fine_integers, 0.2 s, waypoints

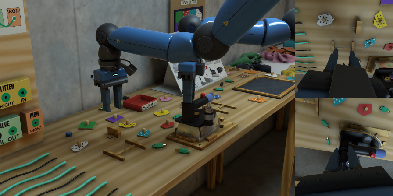R 457 217 160, 0 0 -100, 51 -86 0, 25. L 595 419 142, 0 0 -100, 0 -100 0, 33. Base. Camera -305 1007 536, 73 -60 -33, -64 -77 -2
45685,21679,15951,30266,8386,23,2489,59533,41943,14211,31388,-22,-41,3284,0,0,0

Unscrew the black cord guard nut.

45710,21700,15912,29838,9797,16,3989,59547,41910,14217,31392,-22,-44,3284,-2,-6,-3
